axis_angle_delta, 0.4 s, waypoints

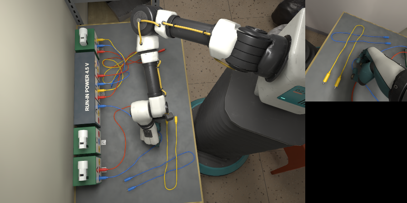R 223 -341 42, -36 20 -91, 90 31 -29, 8, tips 17 30 106, 18 64 108, 7 43 74, -10 40 66, -21 39 60. Base. Camera 390 -313 1094, -27 -10 -96, -35 94 0

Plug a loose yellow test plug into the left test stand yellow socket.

position: -1.9 0.5 -0.5; rotation: 0.14 -0.14 0.98 27.3; thumb: 0.0 0.0 0.0; index: 0.0 0.0 0.0; middle: 0.0 0.1 0.0; ring: 0.0 0.0 0.0; little: 0.0 0.0 0.0
base: 0.0 0.0 0.0
